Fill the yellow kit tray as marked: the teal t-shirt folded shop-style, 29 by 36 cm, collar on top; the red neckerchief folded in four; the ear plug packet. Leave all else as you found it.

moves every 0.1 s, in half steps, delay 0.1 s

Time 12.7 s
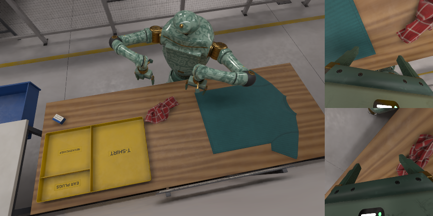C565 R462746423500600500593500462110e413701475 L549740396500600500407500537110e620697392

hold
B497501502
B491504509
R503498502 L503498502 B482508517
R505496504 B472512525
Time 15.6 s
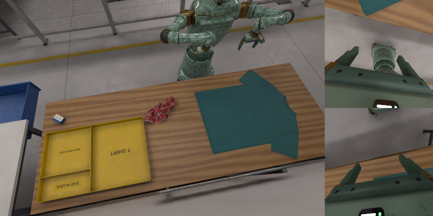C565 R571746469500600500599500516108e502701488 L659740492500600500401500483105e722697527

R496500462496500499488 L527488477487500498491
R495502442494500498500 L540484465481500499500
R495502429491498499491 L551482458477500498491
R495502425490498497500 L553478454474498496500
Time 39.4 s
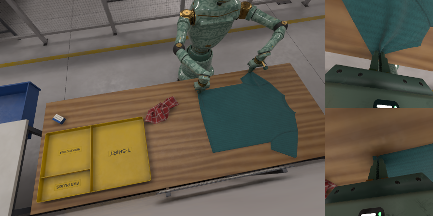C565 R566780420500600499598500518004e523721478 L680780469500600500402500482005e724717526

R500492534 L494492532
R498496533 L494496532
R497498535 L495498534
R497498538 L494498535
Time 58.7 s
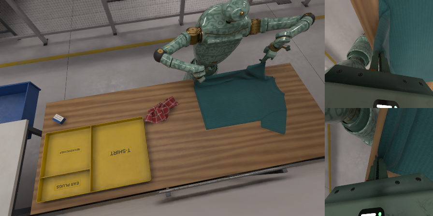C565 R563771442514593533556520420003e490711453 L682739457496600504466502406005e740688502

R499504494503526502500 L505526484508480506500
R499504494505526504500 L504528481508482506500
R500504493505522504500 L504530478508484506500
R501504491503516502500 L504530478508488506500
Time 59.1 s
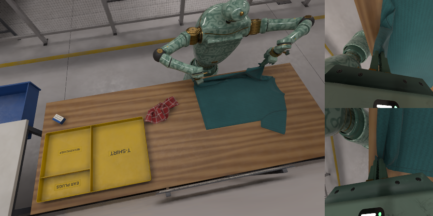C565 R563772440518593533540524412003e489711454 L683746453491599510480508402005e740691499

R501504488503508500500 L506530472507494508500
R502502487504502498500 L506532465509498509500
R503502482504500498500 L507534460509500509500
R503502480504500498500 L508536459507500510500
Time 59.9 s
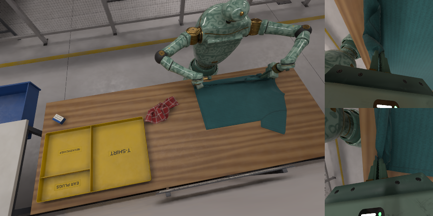C565 R564774432522590538538528412003e492712450 L687762436478595522481518404005e736699486

R503506482504500498500 L506538465505500506500
R503508482504500498500 L508538466505500506500
R503510482504500498500 L508538466505498506500
R503510482504500498500 L506538468505498506500
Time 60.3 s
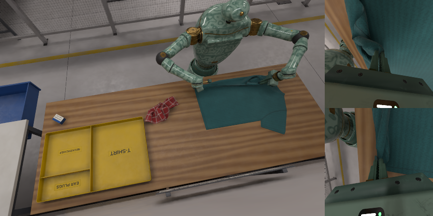C565 R565776428524588541539530413003e495713447 L688771429473592527480522405005e732705478

R502508484504502498500 L504532474504500505500
R503506490 L503522482502500504500
hold
R500500500500500500500 L500500500500500500500
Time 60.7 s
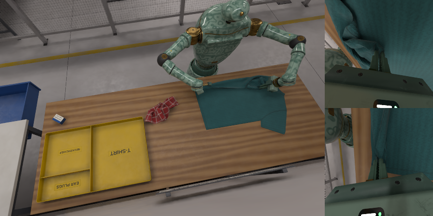C565 R565777426525587543538532413003e496714446 L689776424470591530479524405005e730708474

hold
hold
hold
hold
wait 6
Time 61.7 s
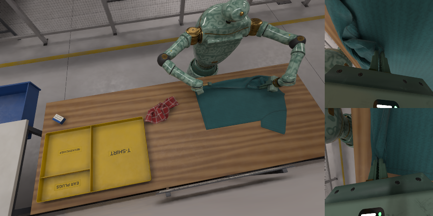C565 R565777426525587543539532413003e496714446 L689776425470591530479524405005e730708474

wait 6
R499496504497492500500 L499484504497506498500
R498492506494484498500 L499468509492512497500
R498488506490478497500 L498452513488518493500
R499486509490474497500 L497446518486522492500
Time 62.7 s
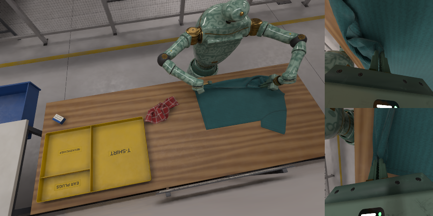C565 R565776426521588542548528417003e496714446 L689770426475593527472520406005e731705476

R499486509490472497500 L496444519486524492500
R499488509487472498500 L497446520486524492500
R499488509487472498500 L497450520486524492500
R500488510488472496500 L496454522488524493500
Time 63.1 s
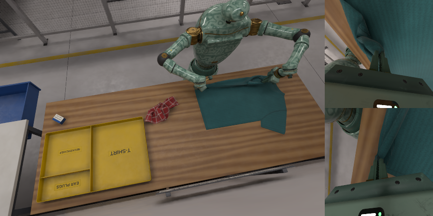C565 R565773428515592537566519427003e496712446 L688758430485597520456511411005e733698481

R500490510490472497500 L495454524488526493500
R497490510490472497500 L497454525488526493500
R497490510490470497500 L494456528488526496500
R499490512491470499500 L493458530488528496500
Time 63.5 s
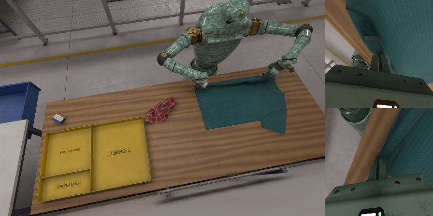C565 R565771430509594532581512442003e496712446 L687748435492599512440505420005e735694486

R500492510491470499500 L495460531489528495500
R500492510490470497500 L495462531489528495500
R499492512490470497500 L494468528489528495500
R499492512491470499500 L494474528489528495500
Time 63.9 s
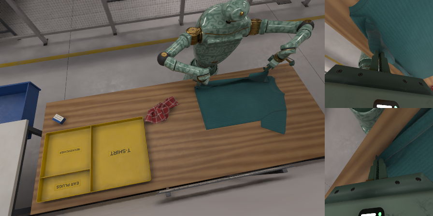C565 R565769432504596527592507461003e496711446 L685740442498600504424501435005e737691491

R499494512491470499500 L496478526492526497500
R499494512491470499500 L496482526496526499500
R499494512492470497500 L494486528498526499500
R499494512492470497500 L496488526500526500500
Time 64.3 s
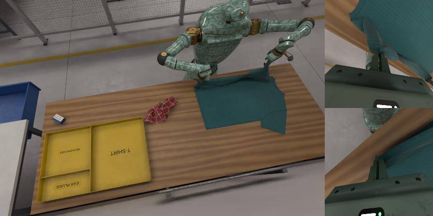C565 R565768434500598521598503483003e496711446 L684736447500600499412500452005e738690495

R499494512492472497500 L495488524500526500500
R499496512491472499500 L495490524501528498500
R499496512491470499500 L495492524501528498500
R499496512492470497500 L495494524502524501500
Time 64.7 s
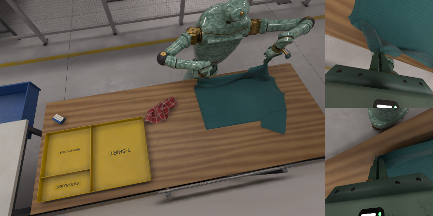C565 R565767437498599514600501505004e496711447 L683734452500600500404500472005e739690497

R499496509492476497500 L497496518502520501495
R498498506496484499500 L499498512500514500500
R499500504498492499500
L500498503500502500500
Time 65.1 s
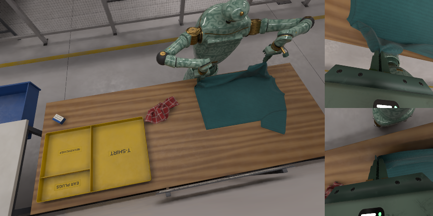C565 R564767438498599510598500518004e495712447 L683734455500600500402500482004e740691498

L499498502
hold
hold
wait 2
R500498497 L501500498 B499500500
